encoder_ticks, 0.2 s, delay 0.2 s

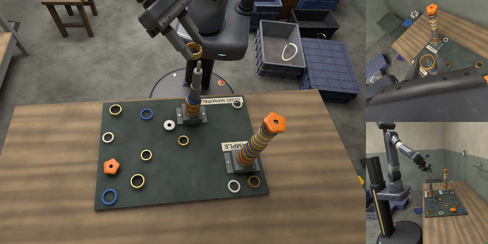R joints 27 14 101 -130 -78 -114, 435 -1 311, 27 71 -65, 94 -35 1, 41. Torso joints 510. Base. Camera 820 31 674, -47 -5 -88, -18 98 4
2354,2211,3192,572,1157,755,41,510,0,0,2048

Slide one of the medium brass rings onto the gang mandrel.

2333,2210,3209,580,1178,752,30,510,0,0,2048
